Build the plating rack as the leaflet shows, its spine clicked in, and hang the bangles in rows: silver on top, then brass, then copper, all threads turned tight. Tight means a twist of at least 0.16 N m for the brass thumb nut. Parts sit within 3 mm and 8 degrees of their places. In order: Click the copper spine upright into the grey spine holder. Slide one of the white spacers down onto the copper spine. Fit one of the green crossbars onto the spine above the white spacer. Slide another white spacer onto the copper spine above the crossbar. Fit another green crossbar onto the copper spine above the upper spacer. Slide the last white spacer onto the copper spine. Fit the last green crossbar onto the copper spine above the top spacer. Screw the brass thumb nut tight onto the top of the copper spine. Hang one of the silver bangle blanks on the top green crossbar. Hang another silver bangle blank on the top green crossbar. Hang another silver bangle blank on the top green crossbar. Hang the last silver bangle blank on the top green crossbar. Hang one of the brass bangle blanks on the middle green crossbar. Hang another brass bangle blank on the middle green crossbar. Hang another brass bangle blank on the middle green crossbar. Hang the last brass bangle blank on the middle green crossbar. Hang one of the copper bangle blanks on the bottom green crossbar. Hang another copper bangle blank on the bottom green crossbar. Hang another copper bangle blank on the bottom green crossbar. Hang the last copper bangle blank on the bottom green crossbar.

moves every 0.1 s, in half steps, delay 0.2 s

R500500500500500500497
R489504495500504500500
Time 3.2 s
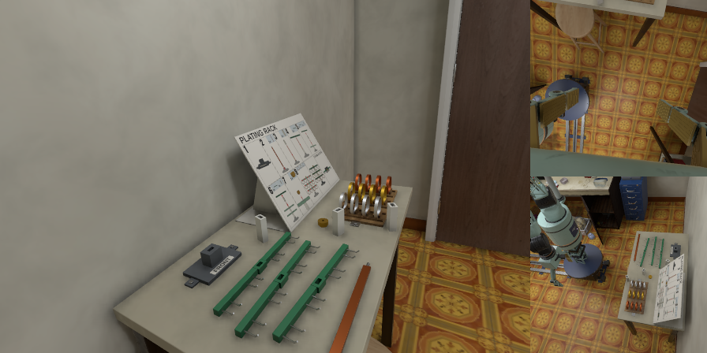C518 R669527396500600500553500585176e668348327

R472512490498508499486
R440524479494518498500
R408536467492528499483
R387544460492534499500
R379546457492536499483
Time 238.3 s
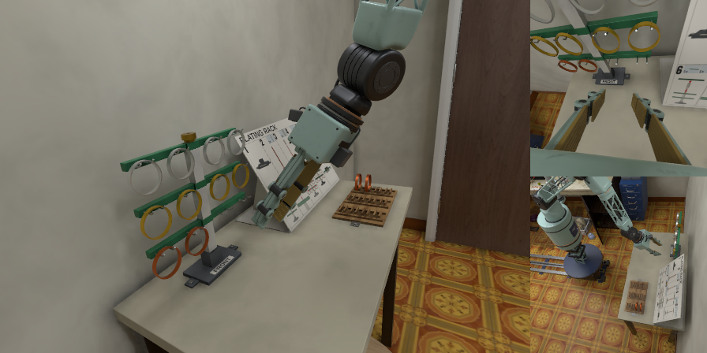C518 R505569399443581510550525583067e583395347

R600492591508502492500
R600492591509502493500
R600492593509500493500
R600492593509500493500
R600498593508502492500
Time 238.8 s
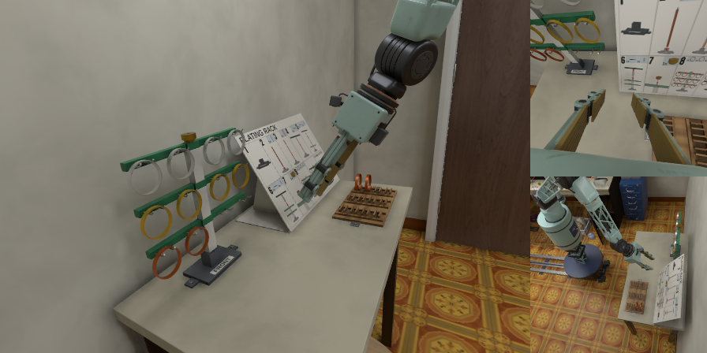C518 R530567420446583515551518584067e602394358

R598502592509502493503
R598506592509502493500
R599510590509502495500
R599514590509502495500
R597522589509502493500
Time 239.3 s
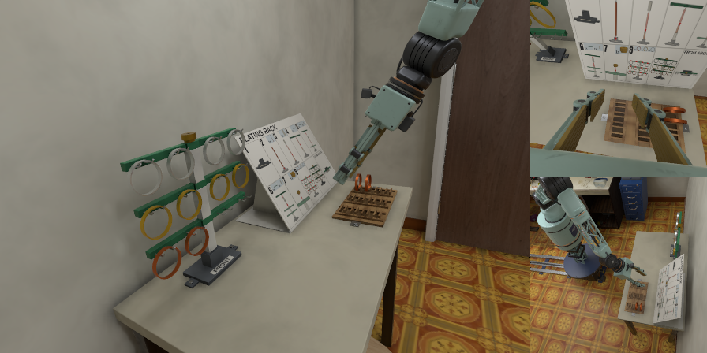C518 R556568445450584520552510585070e620397368

R589522582509502493500
R580522573509502495500
R565522561509504495500
R549518547508504497500
R531512529
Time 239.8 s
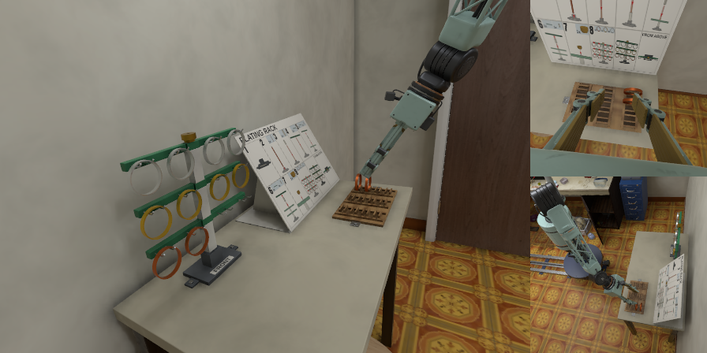C518 R580574465454585525552503585070e634405378

R520508519505502498500
hold
hold
R499500502
hold
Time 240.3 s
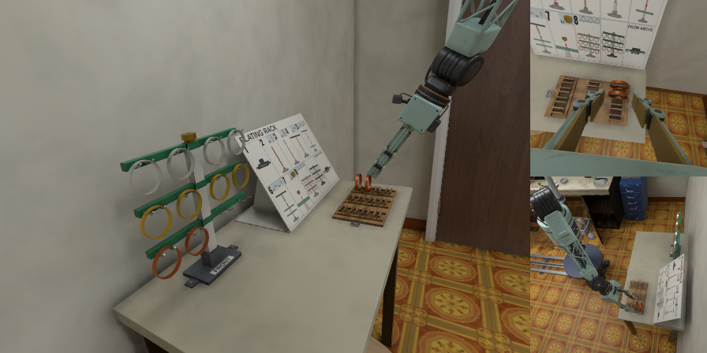C518 R585576470455585528553500585070e637408380

hold
hold
R497518501
R495536502
R492552503
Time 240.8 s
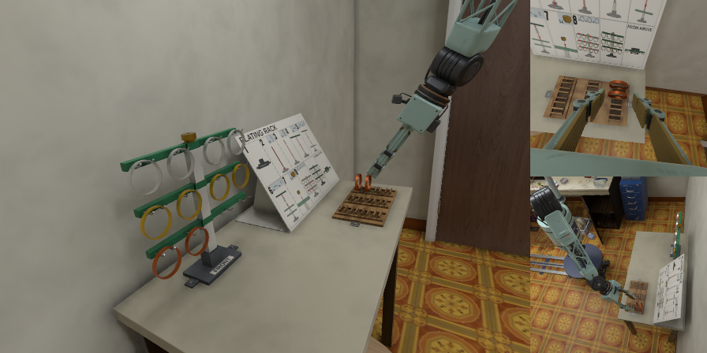C518 R584578470455585528553500585070e636409380

R494552504500500500500
R496542505
R497528503
R497510501
hold
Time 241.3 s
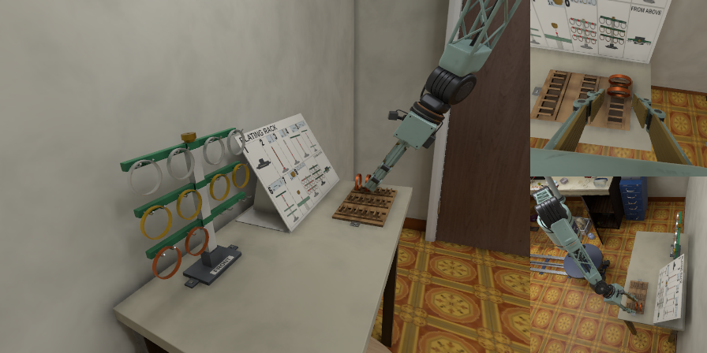C518 R583589471455585528553500585070e635418384

hold
R500500500500500500460
R500500500500500500460
R500500500500500500460
R500500500500500500460
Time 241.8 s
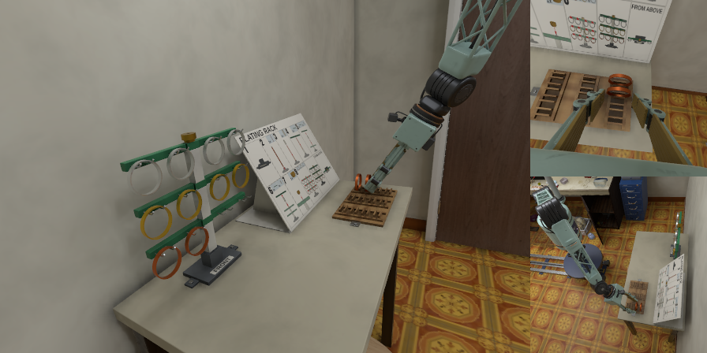C518 R583589471455585528553500585061e635418384

R500500500500500500490
R500500500500500500490
R500500500500500500490
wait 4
R500482500
R500460500
R499432497
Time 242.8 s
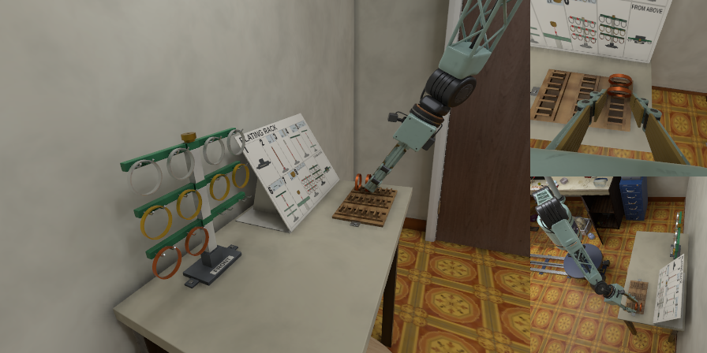C518 R583588471455585528553500585059e635417384

R492418492498500499500
R471426477496500500500
R447448460493500501500
R420476442492498503500
R403492426491498505500
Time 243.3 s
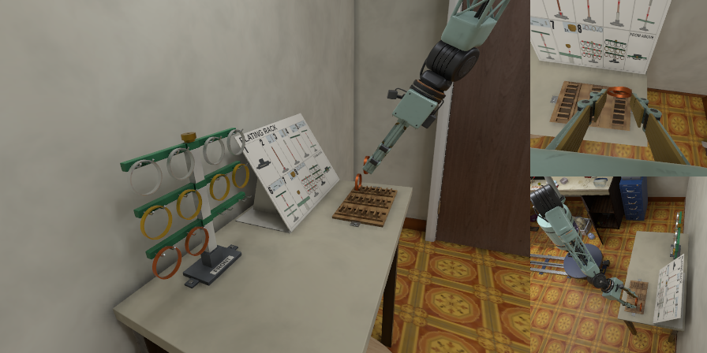C518 R577570466455585527553502585059e632403376

R395500420491498507500
R394502418491498507500
R396502418490498509500
R396502418488498508500
R395502420489498506500
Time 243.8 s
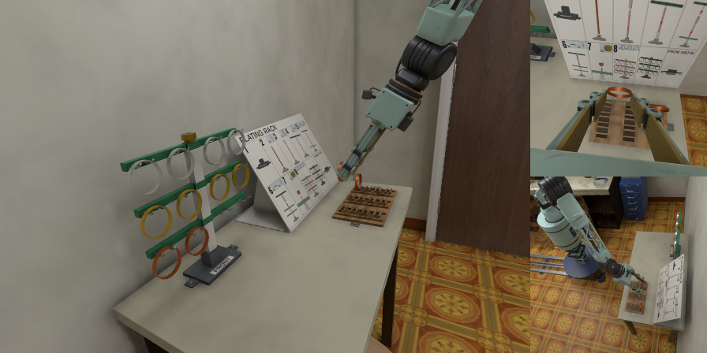C518 R550569446451584521553510584059e616399368

R395500420491498507500
R395500420491500507500
R397500421490498509500
R395500420490498509500
R395502420490498509500
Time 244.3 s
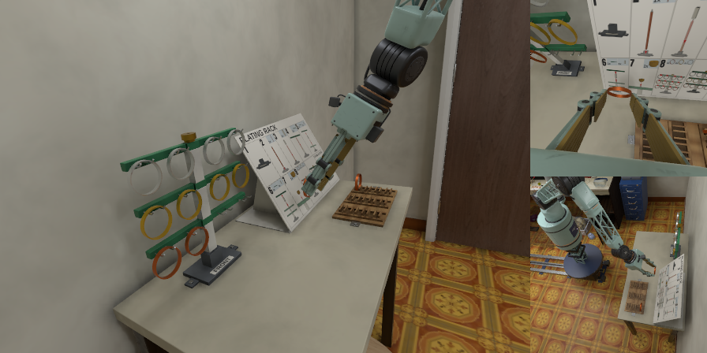C518 R522570424447583514552520583059e598398359

R395502420491498507500
R398500424491498507500
R406500429491500507500
R416500436492500508500
R431500447495498507500
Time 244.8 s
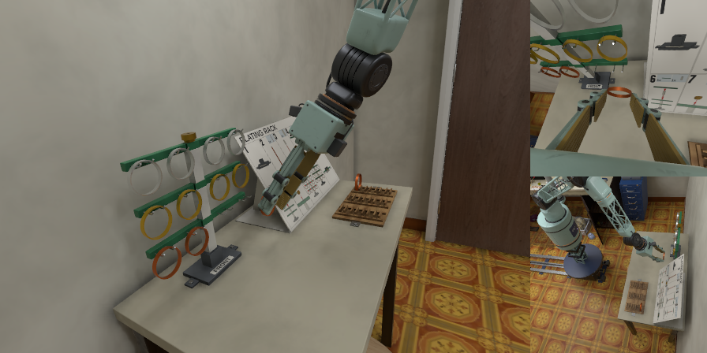C518 R495570404443582507551529581059e581400349

R447500460495498507500
R466502472
R480502485497500503500
R492500494
hold
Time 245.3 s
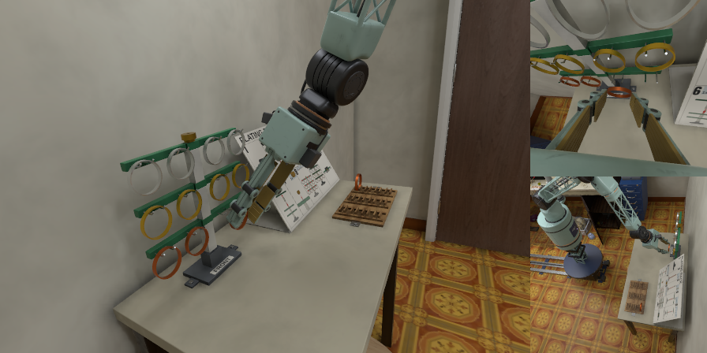C518 R482570394440580504550534580059e574402344

hold
hold
R489500506
R479502513
R473506517
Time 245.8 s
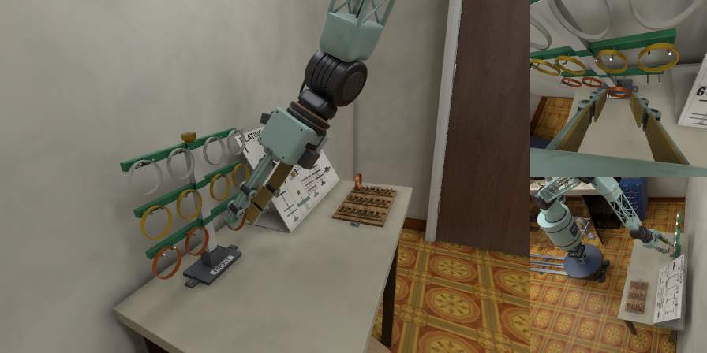C518 R480570394440580503549534580059e573403344

R473506517
R477510514
R483514510
R491514505
R497510503501500503510
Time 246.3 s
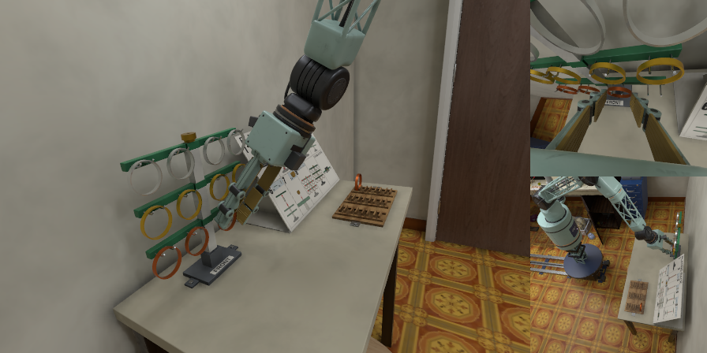C518 R474573398440580503549534580059e570408346

R499506502502500501508
hold
R498500499500500500500
hold
R500500500
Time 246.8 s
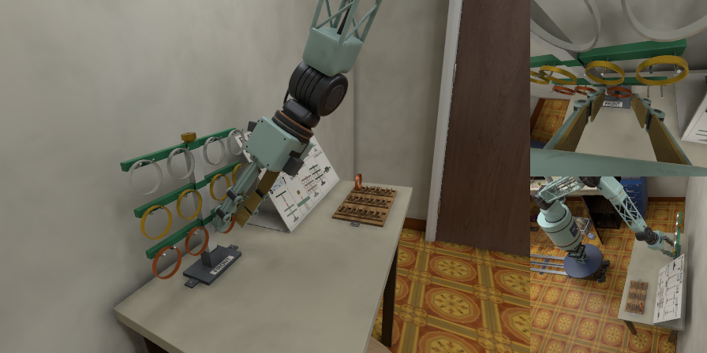C518 R474574398440580503549534580067e570409346

hold
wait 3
R517496490
R535494480
R554488475
R565488480501500498500
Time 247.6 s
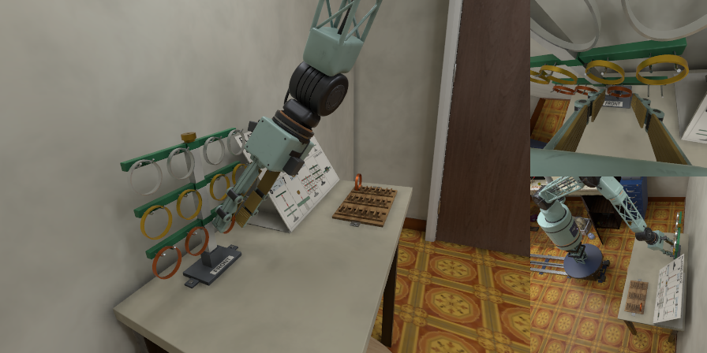C518 R478574396439580504549534580067e571407346

R581488509502500496500
R590490543504500495500
R599492573505498493500
R600490586508498492500
R601490593508500492500
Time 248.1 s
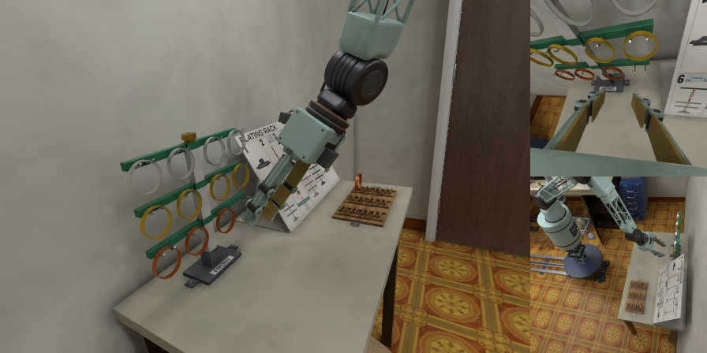C518 R499571402441580507550530581067e583399350

R602490596508500492500
R603490596509500493500
R601490593510502491500
R600492593510502491500
R599494594510502491503
